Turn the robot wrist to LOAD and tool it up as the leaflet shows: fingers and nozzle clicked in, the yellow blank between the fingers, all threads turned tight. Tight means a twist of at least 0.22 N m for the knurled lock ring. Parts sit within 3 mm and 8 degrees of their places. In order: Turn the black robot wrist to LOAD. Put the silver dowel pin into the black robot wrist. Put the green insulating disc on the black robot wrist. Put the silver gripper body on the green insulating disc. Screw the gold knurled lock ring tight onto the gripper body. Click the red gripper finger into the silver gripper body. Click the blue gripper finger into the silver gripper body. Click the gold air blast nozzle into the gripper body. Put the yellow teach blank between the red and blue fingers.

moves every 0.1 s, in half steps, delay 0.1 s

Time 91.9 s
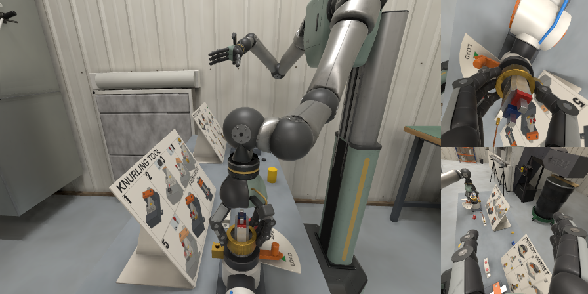C521 R505492529449537422414479547126t500425645i523574647m500574647r477574647e596506614 L510584341499600499400499492058t500539645i523470646m500464646r477474646e567525394

L502498501500544500500
hold
hold
L499500502t500490499i500506499m500506500r500505500
Lt500497500i500502500m500502500r500502500
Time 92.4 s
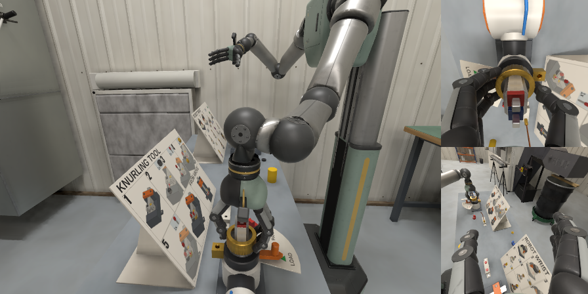C521 R505492529449537422414479547126t500425645i523574647m500574647r477574647e596506614 L510584341499600499402500519058t500539645i523469647m500463646r477473646e567525393

Lt500501500i500499500m500500499r500500499
Lm500500499r500500499
Lt500501500m500499500r500499500
Lt500501500i500500499
Lt500504500i500498500m500498500r500498500
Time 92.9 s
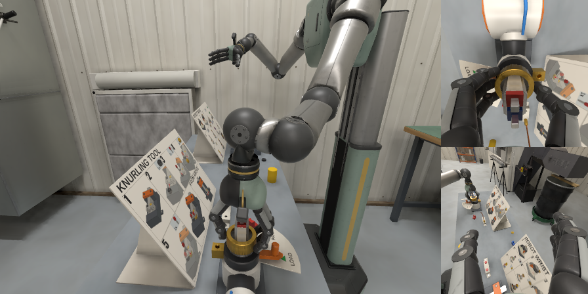C521 R505492529449537422414479547126t500425645i523574647m500574647r477574647e596506614 L509584341499600499402500520062t500541645i523466647m500461646r477471646e567525393

Lt500507500i500492500m500494500r500491500
Li500488500m500493501r500485500
Lt500503500i500491500m500496501r500486500
Li500496500r500493500
Lt500499500m500502500
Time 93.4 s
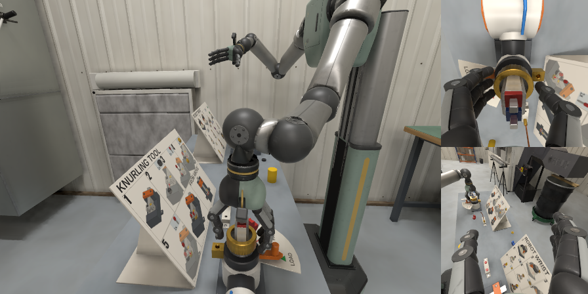C521 R505492529449537422414479547126t500425645i523574647m500574647r477574647e596506614 L509584341499600499402499519074t500546645i523456647m500455647r477456646e567525393

L504498500500498500500i500501500
L503498499501484498500
L503498499503470499500
L501496498503466499500
L500496500504458498500
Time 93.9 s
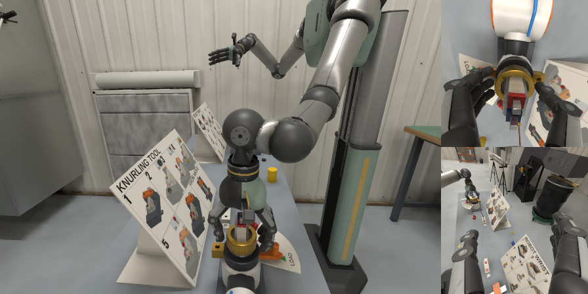C521 R505492529449537422414479547126t500425645i523574647m500574647r477574647e596506614 L509584340500600501400500501072t500546645i523456647m500456647r477456646e567525394

L502498501502434497500
L502498501500408500500
L502498501498398499500
L502498501498394499500
L502498501500394500500
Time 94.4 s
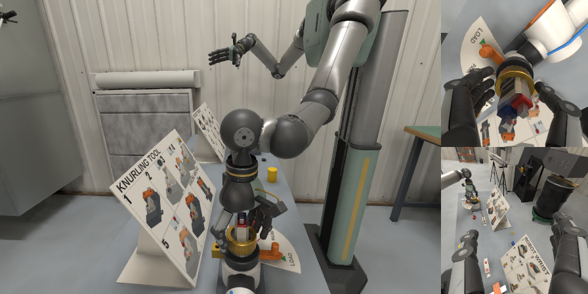C521 R505492529449537422414479547126t500425645i523574647m500574647r477574647e596506614 L509584340501600502440502420072t500546645i523456647m500456647r477456646e569528398

L502498501500396500500
L500498500498396499500
L500498500498396499500
L503498499498396499500
L504498500498396499500
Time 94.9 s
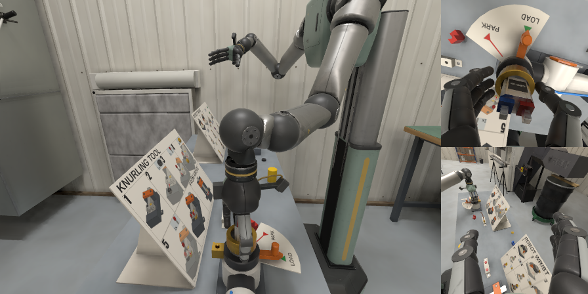C521 R505492529449537422414479547126t500425645i523574647m500574647r477574647e596506614 L509584340502600501536501407072t500546645i523456647m500456647r477456646e572530400

L503498499499394502500
L503498499499396502500
L502498501498396499500
L502496501498398499500
L503496499500396500500
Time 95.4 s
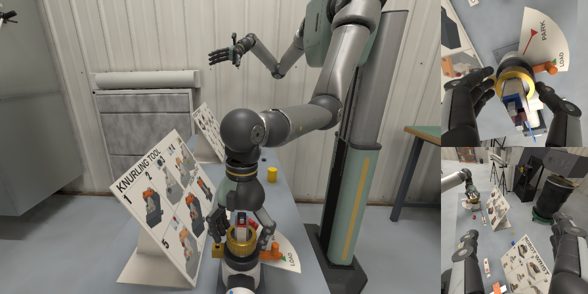C521 R505492529449537422414479547126t500425645i523574647m500574647r477574647e596506614 L509584340501600501598499481072t500546645i523456647m500456647r477456646e574531401

L503498499500394500500
L503500499500394500500
L504498500500396500500
L503498502500398500500
L503498502498398499500
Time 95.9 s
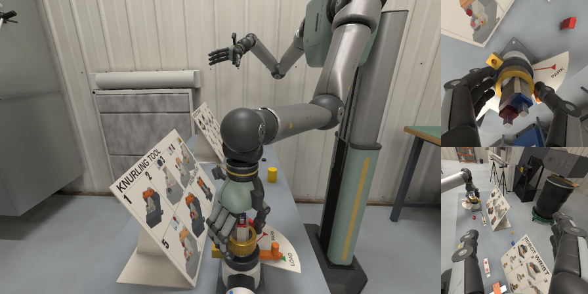C521 R505492529449537422414479547126t500425645i523574647m500574647r477574647e596506614 L509584340501600501568498573072t500546645i523456647m500456647r477456646e574531399

L502498501498394499500
L502498501500396500500
L503498502500396500500
L503498502500398500500
L502498501500396500500
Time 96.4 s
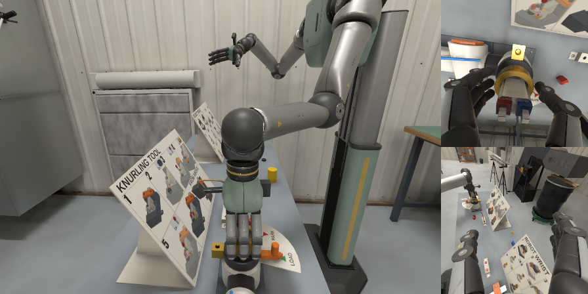C521 R505492529449537422414479547126t500425645i523574647m500574647r477574647e596506614 L510584341501600501484499599072t500546645i523456647m500456647r477456646e571528396

L502498501498396499500
L502498501499396497500
L501498503500394500500e482486488
L501498503500396500500e492496497
L502496501500398500500e497500501
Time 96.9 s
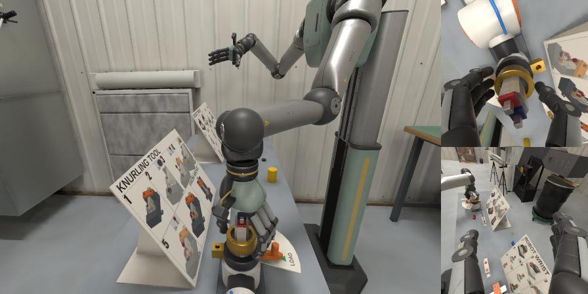C521 R505492529449537422414480547126t500425645i523574647m500574647r477574647e596506614 L509584341501600502408500539072t500546645i523456647m500456647r477456646e568525393

L503496502500410500500e497498501
L502498501500424500500e497498501
L502498501500456500500
hold
hold
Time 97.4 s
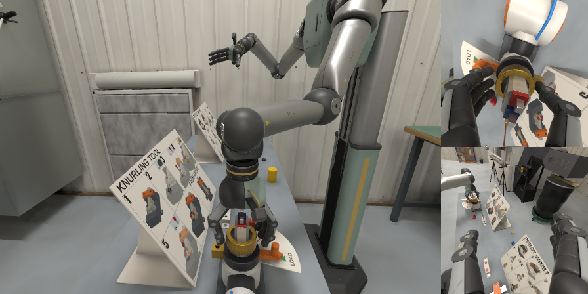C521 R505492529449537422414479547126t500425645i523574647m500574647r477574647e596506614 L509584341501600502401501485072t500546645i523456647m500456647r477456646e568525393

L502498501500500500500
hold
Lt500498500i500502500m500502500r500502500
Lt500495500i500505500m500505500r500505500
Lt500495500i500505500m500505500r500505500
Lt500495500i500505500m500505500r500505500
Lt500495500i500505500m500505500r500505500
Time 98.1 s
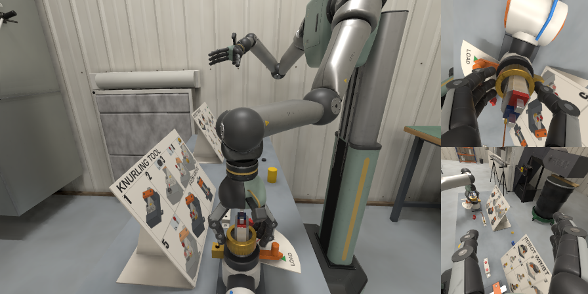C521 R505492529449537422414479547126t500425645i523574647m500574647r477574647e596506614 L509584341501600502401501485063t500541645i523461647m500461647r477461646e568525393

Lt500499500i500505500m500505500r500505500
Lt500501500i500505500m500501500r500505500
Li500505500r500505500
Li500505500r500505500
Li500505500r500504500
